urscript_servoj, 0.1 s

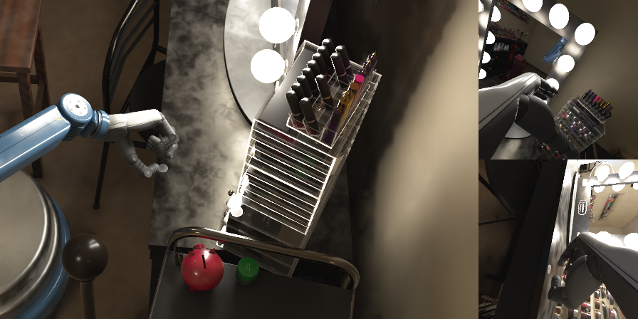R joints 8 20 -64 83 -53 -43 29, 573 -47 24, 65 -41 -64, 56 83 3, 14, tips 24 41 155, 25 92 156, 9 62 106, -14 57 94, -30 56 85. L joints -13 17 -14 140 5 -48 83, 586 88 516, 50 -78 -38, -85 -52 -6, 136, tips 21 15 175, 30 -148 177, 6 -149 178, -18 -150 173, -40 -147 146. Torso joints 673. Camera 575 -1093 1608, 9 56 -82, 99 2 12
servoj([0.1310, 0.3520, -1.1239, 1.4422, -0.9219, -0.7572, 0.5047]) # right
rq_move(228) # right
set_thumb([0.024, 0.041, 0.155]) # right
set_index([0.025, 0.092, 0.156]) # right
set_middle([0.009, 0.062, 0.106]) # right
set_ring([-0.014, 0.057, 0.094]) # right
set_little([-0.030, 0.056, 0.085]) # right
servoj([-0.2272, 0.3004, -0.2515, 2.4440, 0.0820, -0.8329, 1.4406]) # left
rq_move(0) # left
set_thumb([0.021, 0.015, 0.175]) # left
set_index([0.030, -0.148, 0.177]) # left
set_middle([0.006, -0.149, 0.178]) # left
set_ring([-0.018, -0.150, 0.173]) # left
set_little([-0.040, -0.147, 0.146]) # left
set_torso([0.673])

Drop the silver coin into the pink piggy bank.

servoj([0.1356, 0.3543, -1.1320, 1.4282, -0.9264, -0.7345, 0.5021]) # right
set_index([0.025, 0.092, 0.157]) # right
set_middle([0.009, 0.061, 0.105]) # right
set_little([-0.029, 0.056, 0.085]) # right
